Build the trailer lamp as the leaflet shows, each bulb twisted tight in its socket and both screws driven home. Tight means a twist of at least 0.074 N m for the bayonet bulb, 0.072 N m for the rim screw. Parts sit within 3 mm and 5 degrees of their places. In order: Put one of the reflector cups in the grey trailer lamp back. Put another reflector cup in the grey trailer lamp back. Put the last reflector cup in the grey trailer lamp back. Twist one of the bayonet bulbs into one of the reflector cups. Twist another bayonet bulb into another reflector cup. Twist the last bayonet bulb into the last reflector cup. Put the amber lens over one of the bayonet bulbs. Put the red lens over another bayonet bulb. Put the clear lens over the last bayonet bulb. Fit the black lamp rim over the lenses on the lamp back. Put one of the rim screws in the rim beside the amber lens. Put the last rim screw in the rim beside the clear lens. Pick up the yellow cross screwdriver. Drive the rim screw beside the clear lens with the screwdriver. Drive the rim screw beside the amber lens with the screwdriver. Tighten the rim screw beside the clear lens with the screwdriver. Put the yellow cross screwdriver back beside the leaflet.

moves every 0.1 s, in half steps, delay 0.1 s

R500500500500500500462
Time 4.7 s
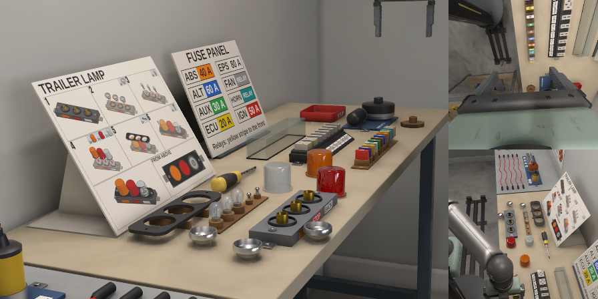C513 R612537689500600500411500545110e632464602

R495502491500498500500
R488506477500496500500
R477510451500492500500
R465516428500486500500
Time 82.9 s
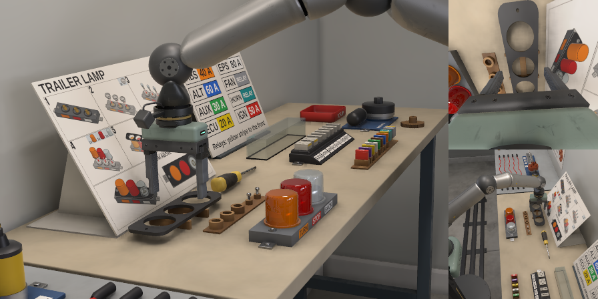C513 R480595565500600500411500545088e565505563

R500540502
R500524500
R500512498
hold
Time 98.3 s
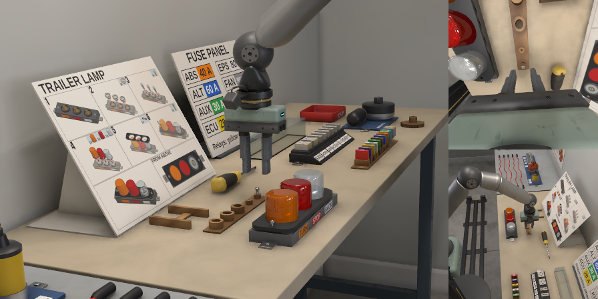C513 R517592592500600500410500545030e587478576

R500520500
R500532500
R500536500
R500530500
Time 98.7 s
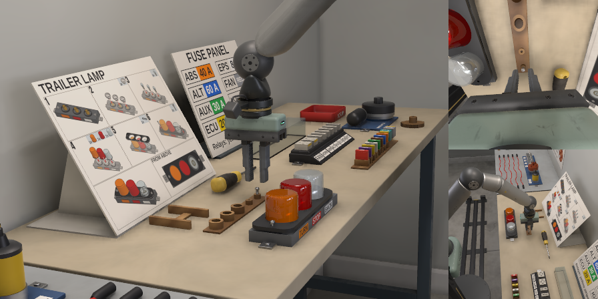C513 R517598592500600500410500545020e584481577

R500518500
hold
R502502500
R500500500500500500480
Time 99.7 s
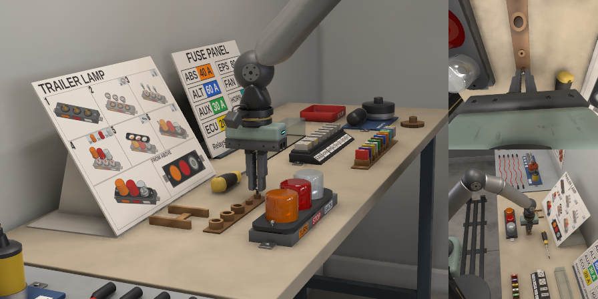C513 R517601592500600500410500545008e583482577

R502472498
R519454494
R539444488
R562448481
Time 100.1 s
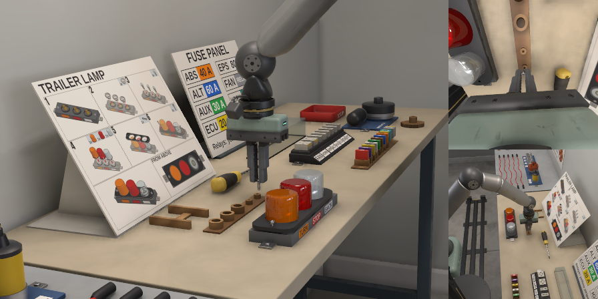C513 R519595591500600500410500545008e587478576

R579462476
R585476475
R583492475
R562518481
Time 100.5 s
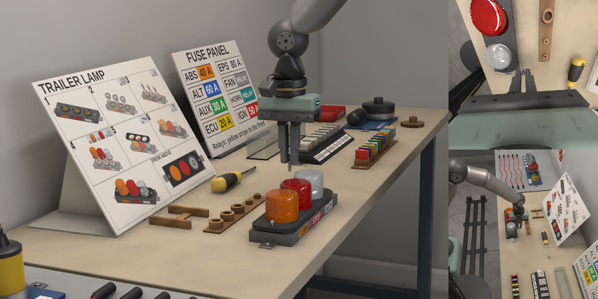C513 R537586586499600500410500545008e604465571

R537538488
R517536496
R506524499
R502512500
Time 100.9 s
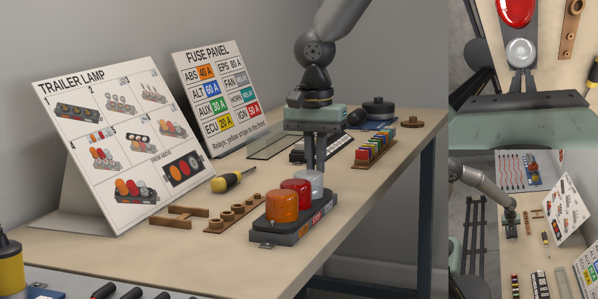C513 R545592583500600500410500545008e602465571

hold
hold
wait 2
R500502500
R500504500
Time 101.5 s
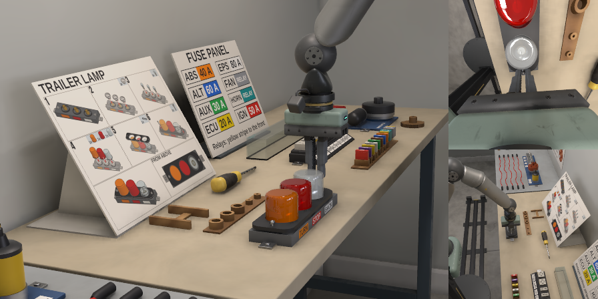C513 R545594583500600500410500545008e602466571

R500506500
R500508500
R500510500
R500508500
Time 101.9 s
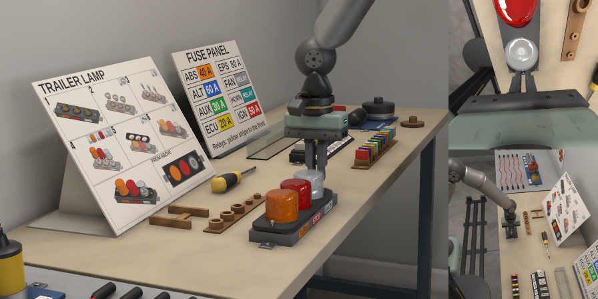C513 R545595583500600500410500545008e601466571

R500508500
R500510500
R500510500
R500508500
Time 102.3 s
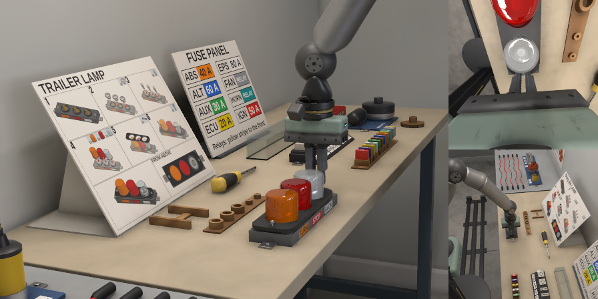C513 R545597583500600500410500545008e600467572

R500506500
hold
R500502500
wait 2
R500502500500500500511
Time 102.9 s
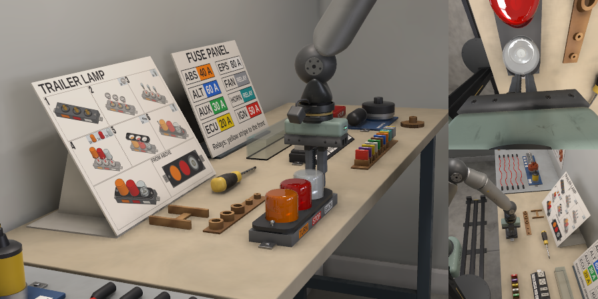C513 R545598583500600500410500545008e599468572

hold
hold
hold
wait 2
R500486500
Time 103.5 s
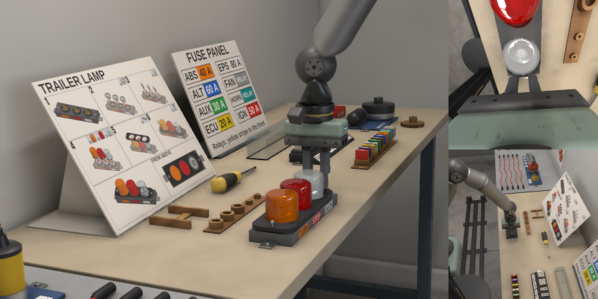C513 R545598583500600500410500545019e599468572

R498470502502500498500
R487448509506500497500
R474434517511500495529
R453444529513500493500
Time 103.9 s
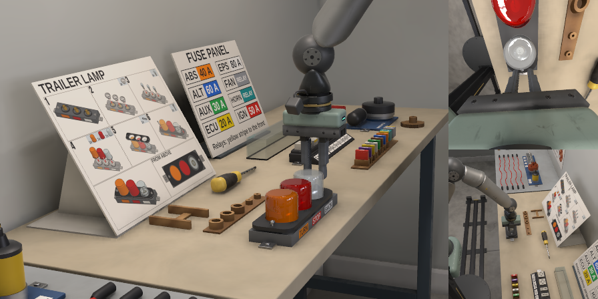C513 R544592584501600502410500545019e602466570

R429468539515500492500
R419492546515502492500
R418508548515502494500
R418518548515500494500
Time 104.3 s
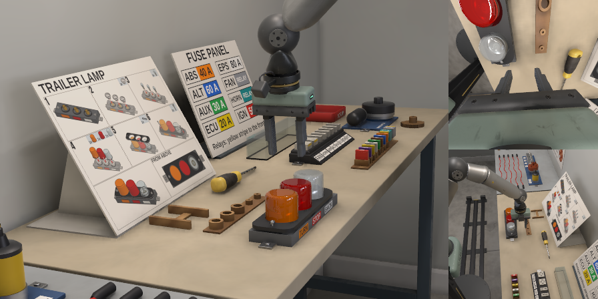C513 R528584594508599514411501545048e591473568

R419522546513500493500
R421524546513500495500
R423524544515500496500
R434522537513500495500
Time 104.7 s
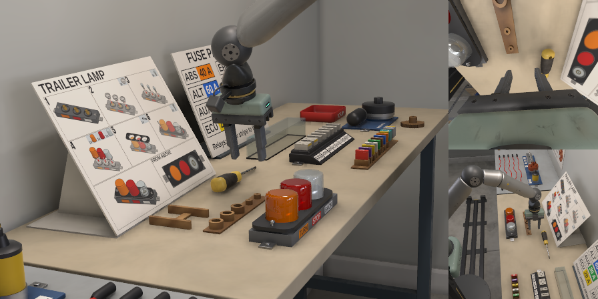C513 R510589604513596524411501546048e576489570

R449520529510500497500
R468518521506498499500
R483516510504498498500
hold
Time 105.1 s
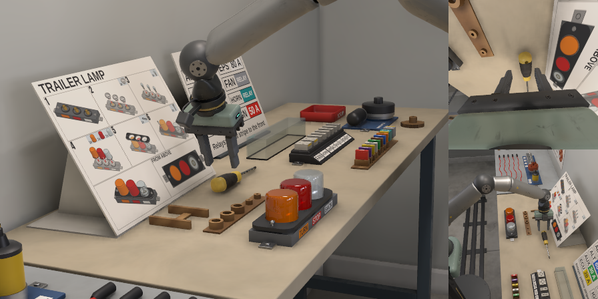C513 R500592609515594530411500545048e570498570

R498502500
hold
hold
hold
hold
